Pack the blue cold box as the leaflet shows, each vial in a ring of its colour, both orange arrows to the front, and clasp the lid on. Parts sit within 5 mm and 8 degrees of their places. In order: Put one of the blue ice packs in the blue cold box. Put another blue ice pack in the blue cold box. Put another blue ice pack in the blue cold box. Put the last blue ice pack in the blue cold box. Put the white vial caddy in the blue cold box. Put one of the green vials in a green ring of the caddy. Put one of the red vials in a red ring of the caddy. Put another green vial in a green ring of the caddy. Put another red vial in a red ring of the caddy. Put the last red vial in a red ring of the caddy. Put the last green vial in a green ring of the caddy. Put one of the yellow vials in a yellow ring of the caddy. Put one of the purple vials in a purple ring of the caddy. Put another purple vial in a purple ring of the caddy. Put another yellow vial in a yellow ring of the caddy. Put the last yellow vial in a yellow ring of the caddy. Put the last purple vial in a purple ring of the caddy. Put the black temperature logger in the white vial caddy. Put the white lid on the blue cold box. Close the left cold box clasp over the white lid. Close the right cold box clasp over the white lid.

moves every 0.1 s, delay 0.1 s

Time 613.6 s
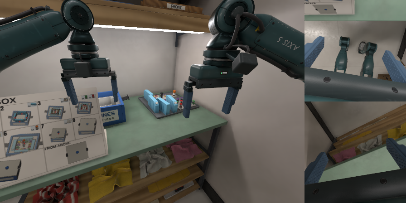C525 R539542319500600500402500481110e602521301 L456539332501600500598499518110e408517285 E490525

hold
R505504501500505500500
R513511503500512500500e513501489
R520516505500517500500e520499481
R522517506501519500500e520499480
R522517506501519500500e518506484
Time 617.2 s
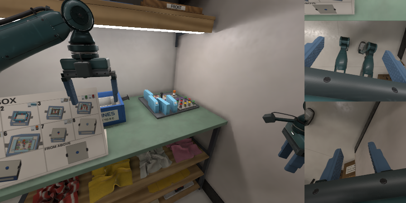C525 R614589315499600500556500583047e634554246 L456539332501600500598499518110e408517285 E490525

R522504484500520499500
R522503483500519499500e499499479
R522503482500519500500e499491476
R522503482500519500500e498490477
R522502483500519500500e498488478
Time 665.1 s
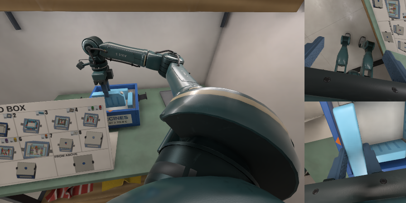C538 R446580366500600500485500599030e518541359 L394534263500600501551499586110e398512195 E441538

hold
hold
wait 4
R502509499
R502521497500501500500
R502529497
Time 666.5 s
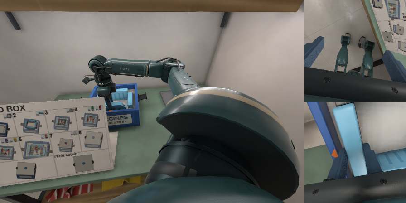C538 R446597365500600500485500599030e520548359 L394534263500600501551499586110e398512195 E441538

R500511500
hold
hold
R500501500500500500514
R500501500500500500504
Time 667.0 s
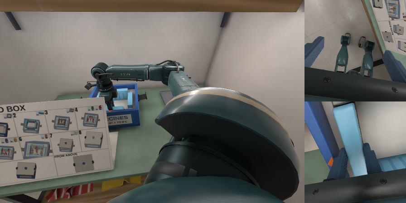C538 R446603365500600500485500599030e520549359 L394534263500600501551499586110e398512195 E441538

hold
R500500500
hold
hold
R500492500
R500479500
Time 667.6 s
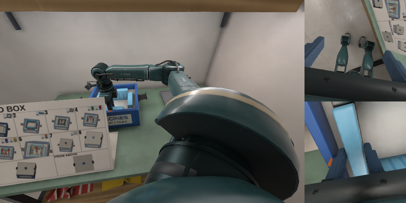C538 R446603365500600500485500599034e520550359 L394534263500600501551499586110e398512195 E441538

R503469502
R509467505
R521475510500501500512
R534488517
R545498522500501499500
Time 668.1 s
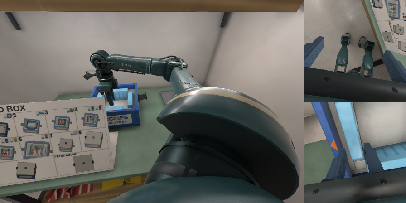C538 R450590367499600500486500599037e524545359 L394534263500600501551499586110e398512196 E441538

R550502524500501499500
R552503525
R552503526500502500500
R552504526
R552504525
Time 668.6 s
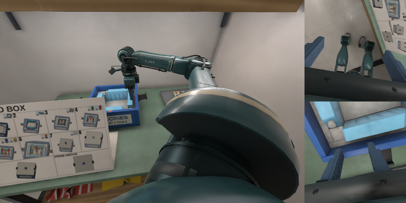C538 R476591379500600500488500599046e546544357 L394534263500600501551499586110e398512195 E441538

R552504525500501499500
R552504525500502499500
R552505525
R552506524500502499500
R552506524
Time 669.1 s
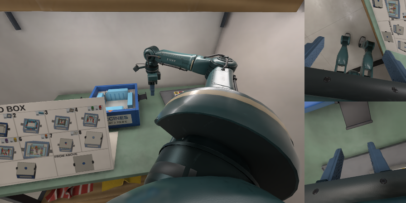C538 R503593393500600500490500600046e563542350 L394534263500600501551499586110e398512195 E441538

R552506524e517500489 Le500500500
R552506525500501500500
R551506525500502500500
R552507524
R551507524500501499500
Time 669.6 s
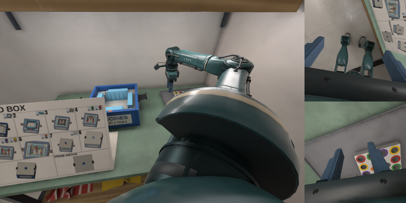C538 R530597406499600499493501600046e572541345 L394534263500600501551499586110e398512195 E441538

R551507524
R550507524501502500500
R544506521
R534505516500501499500
R521503510
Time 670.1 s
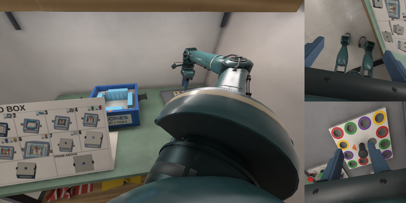C538 R556600418499600500496500600046e571541345 L394534263500600501551499586110e398512195 E441538

R509501504
R502500501
hold
hold
hold
hold
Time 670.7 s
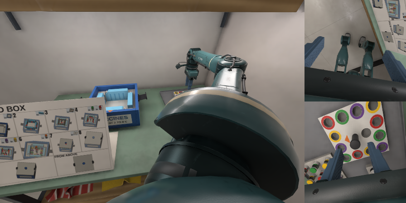C538 R561601421500600500496500600046e568541347 L394534263500600501551499586110e398512195 E441538

R499501500
hold
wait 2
R502507500
R505515499
R505521499
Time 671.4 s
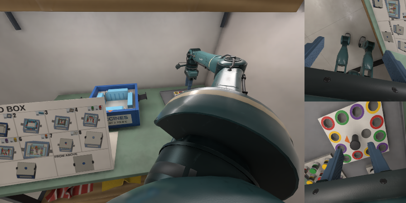C538 R562603421500600500496500600046e568542347 L394534263500600501551499586110e398512196 E441538

R504522499
R502520500
R501516500501500501500
R500509500
hold
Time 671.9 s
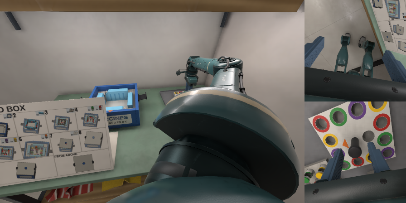C538 R563612421500600500496500600046e567542348 L394534263500600501551499586110e398512195 E441538

hold
R500500500500500500466
hold
hold
hold
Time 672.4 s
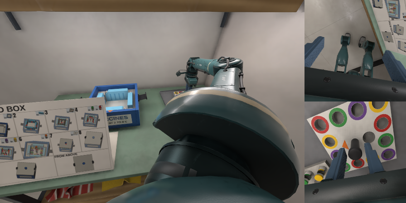C538 R563613421499600501496499600030e567542348 L394534263500600501551499586110e398512195 E441538

hold
hold
R500498500
R498487500
R494474499
R482466495
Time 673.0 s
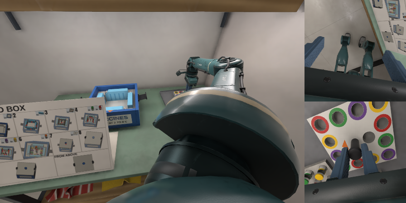C538 R563611421500600500496499600023e568542347 L394534263500600501551499586110e398512195 E441538

R470465492e509499495
R459468489e504501497
R454472488
R452474487500501500500
R452474487
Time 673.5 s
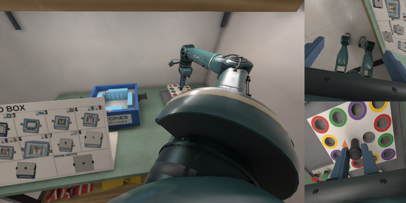C538 R547594416500600501496499600023e571541345 L394533263500600501551500586110e398512196 E441538

R452475487
R451476487
R450479486
R448483486
R447490485
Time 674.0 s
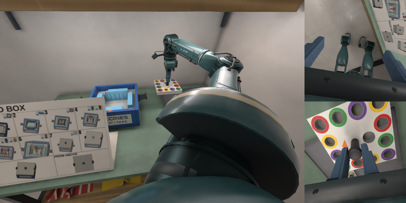C538 R519581408500600501497500600023e562541351 L394533263500600501551500586110e398512196 E441538

R446496485
R446499485500500501500
R446500485e470500512
R446500485e467499511
R446500485e465499510 Le500499499
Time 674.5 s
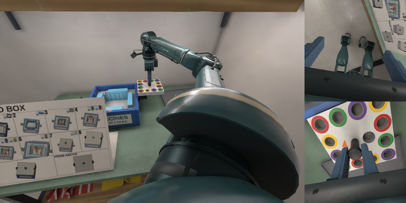C538 R494579401500600500497500600023e550543356 L394534263500600501551499586110e398512195 E441538

R446500485
R446500485
R447500484
R447500484
R447500485
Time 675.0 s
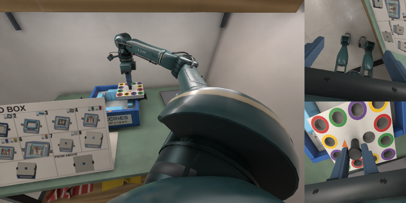C538 R465579393500600500497500600023e529543359 L394534263500600501551499586110e398512195 E441538

R451502486500500500500
R463506489
R477510493
R490508497
hold
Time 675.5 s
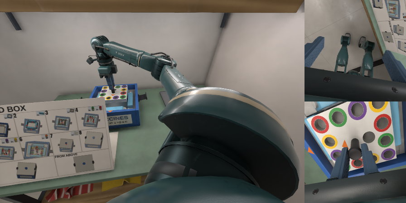C538 R444582387501600500497500600023e511544358 L394534263500600501551499586110e398512195 E441538

hold
hold
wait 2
R501499501
hold
hold
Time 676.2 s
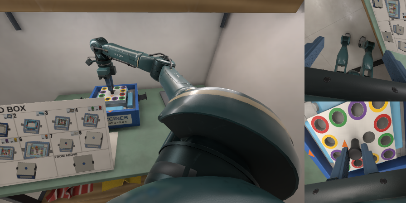C538 R443582386500600500496500600023e510544358 L394534263500600501551499586110e398512195 E441538

hold
R500508500
R501518500
R502526500
R501529500
R500533500
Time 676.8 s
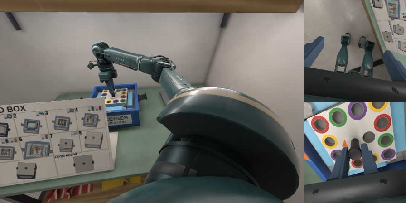C538 R444589387500600500497500600023e511546358 L394534263500600501551499586110e398512195 E441538

R500534500
R500529500
R500521499
R500511499
hold
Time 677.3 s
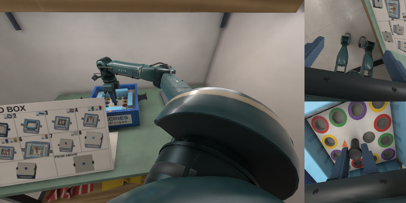C538 R444604387500600500497500600023e512552358 L394534263500600501551499586110e398512195 E441538

hold
R500500500499500500514
R500500500499500500509
R500500500500500500500
hold
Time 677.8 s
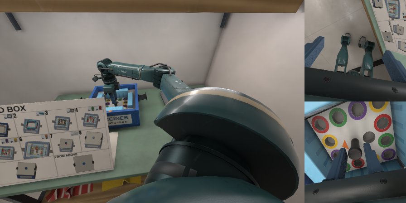C538 R444605387500600499497501600032e512553358 L394534263500600501551499586110e398512195 E441538

R500498500
R500487500
R502476501
R510471500500501500500
R521475500500502499500
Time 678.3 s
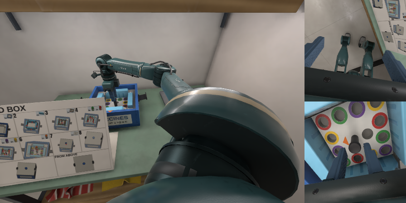C538 R444599387500600500497500600032e512551358 L394534263500600501551499586110e398512195 E441538

R536484500500503498500
R547493500500503498500
R554498499500504498500
R556499499500504497500
R556499499500504497500
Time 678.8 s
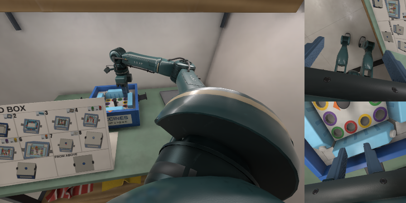C538 R466593386503600500503500600032e530548359 L394534263500600501551499586110e398512195 E441538

R556499499499504497500
R556499498499504497500
R556499499499504497500
R555499499500504497500
R556499499500504497500
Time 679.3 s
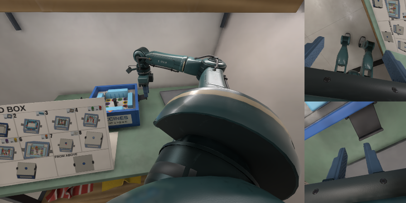C538 R495593386508600499510500600032e555544354 L394534263500600501551499586110e398512195 E441538

R556499498499504497500e538492479
R556499498499504497500e535495477
R555499498499504497500
R556499499499504497500
R556499499499504497500
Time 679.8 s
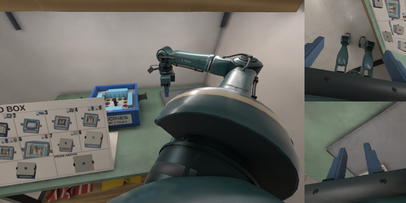C538 R524592385512599498517500599032e575539342 L394534263500600501551499586110e398512195 E441538

R556499498500504497500
R556499498500504497500e523495473
R556499498499504497500
R556499498499504498500
R556500498499504497500
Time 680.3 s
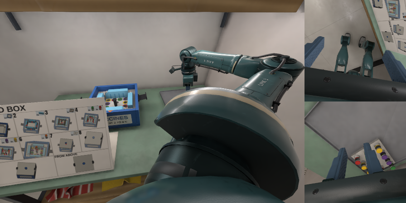C538 R554592384516599495524500597032e588536328 L394534263500600501551499586110e398512195 E441538

R554504498499504497500e512498480
R549512499500504497500
R538525499500503498500
R526535499
R514534499
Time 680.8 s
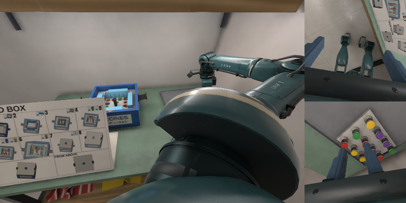C538 R578600383519598493530500595032e594534319 L394534263500600501551499586110e398512195 E441538

R505527500e500507501
R500515500
R499506500
hold
hold
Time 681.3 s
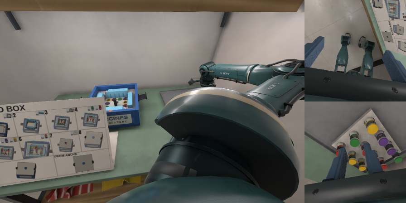C538 R580609383519598494531500595032e594536319 L394533263500600501551499586110e398512195 E441538

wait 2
R502509499500499499500
R503519499
R503523499
R501520500
R500512500
